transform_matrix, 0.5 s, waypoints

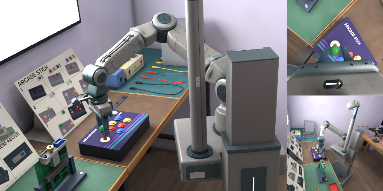R 98 489 103, 1 0 -100, 87 49 1, 43. Base. Camera -1238 284 867, 90 3 -43, -1 -100 -9
matrix: -0.488 0.873 0.008 0.098 0.873 0.488 -0.003 0.489 -0.006 0.005 -1.000 0.103; gripper: 0.043
base: 0.000 0.000 0.000

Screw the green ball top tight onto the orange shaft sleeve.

matrix: -0.486 0.874 0.008 0.098 0.874 0.486 -0.003 0.489 -0.006 0.005 -1.000 0.103; gripper: 0.027
